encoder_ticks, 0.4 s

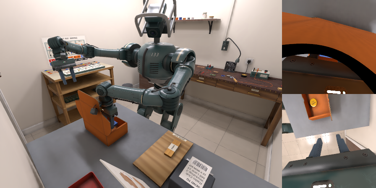R joints 96 44 -78 78 -75 99 -56, 527 -230 271, -1 27 -96, 100 6 0, 44. L joints 76 19 -83 88 -103 91 -109, 474 39 77, 0 -1 -100, 6 -100 1, 44. Torso joints 426. Base. Camera 788 576 551, -65 -62 -44, -69 73 0
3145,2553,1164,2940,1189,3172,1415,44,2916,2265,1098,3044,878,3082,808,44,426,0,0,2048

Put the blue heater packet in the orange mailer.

3145,2553,1164,2941,1190,3172,1415,44,2862,2255,1061,3006,830,3017,793,59,426,0,0,2048
